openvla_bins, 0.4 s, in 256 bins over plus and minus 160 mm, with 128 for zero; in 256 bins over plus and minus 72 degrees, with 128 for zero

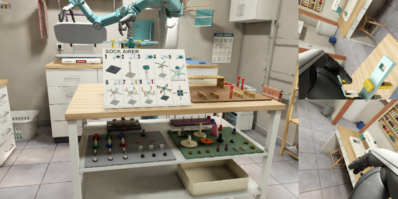R -655 -633 1824, -2 96 27, -59 21 -78, 96, tips 15 -12 123, 21 106 124, 4 106 125. L -156 -438 1517, 16 98 -12, 90 -9 42, 18, tips 15 -24 124, 15 -70 125, 7 -43 75. Base. Camera 1208, 2 -96 -27

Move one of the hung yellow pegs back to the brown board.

128 128 128 128 128 128 255 128 128 128 128 128 128 128 128 128 122 145 140 128 128 128 47 128 128 128 128 128 128 128 128 128 128 128 128
